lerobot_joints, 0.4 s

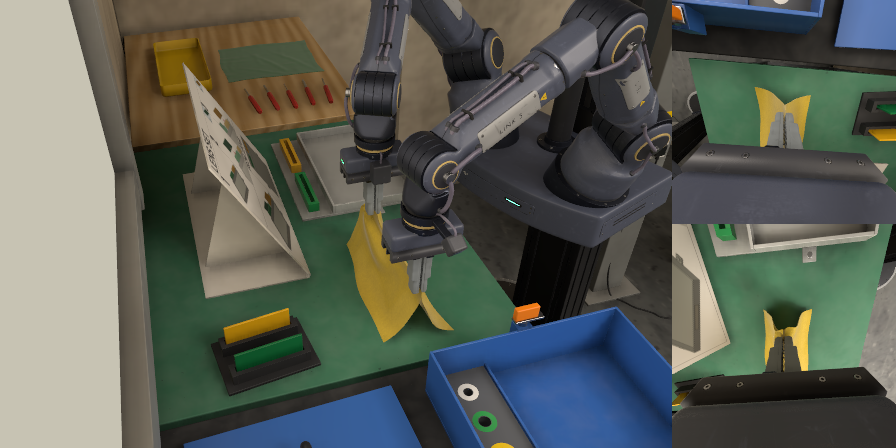R joints -20 48 11 79 -28 66 -27, 508 -2 106, 0 0 -100, -94 34 0, 2. L joints -12 45 -14 71 -11 66 77, 580 200 105, 0 0 -100, 94 -34 0, 2. Torso joints 515. Base. Camera 1109 719 783, -46 -65 -61, -81 59 -1
{"right_j1.pos": -20.1, "right_j2.pos": 48.2, "right_j3.pos": 11.1, "right_j4.pos": 79.3, "right_j5.pos": -28.4, "right_j6.pos": 65.9, "right_j7.pos": -27.0, "right_grip.pos": 2, "left_j1.pos": -12.4, "left_j2.pos": 45.2, "left_j3.pos": -13.9, "left_j4.pos": 71.1, "left_j5.pos": -11.2, "left_j6.pos": 65.5, "left_j7.pos": 77.0, "left_grip.pos": 2, "t1.pos": 515.2, "forward.pos": 0.0, "left.pos": 0.0, "turn_left.pos": 0.0}

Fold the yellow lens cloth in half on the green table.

{"right_j1.pos": -21.6, "right_j2.pos": 45.7, "right_j3.pos": 11.5, "right_j4.pos": 81.0, "right_j5.pos": -27.7, "right_j6.pos": 67.4, "right_j7.pos": -25.7, "right_grip.pos": 0, "left_j1.pos": -13.2, "left_j2.pos": 41.7, "left_j3.pos": -14.3, "left_j4.pos": 73.7, "left_j5.pos": -11.5, "left_j6.pos": 66.5, "left_j7.pos": 76.9, "left_grip.pos": 0, "t1.pos": 515.1, "forward.pos": 0.0, "left.pos": 0.0, "turn_left.pos": 0.0}
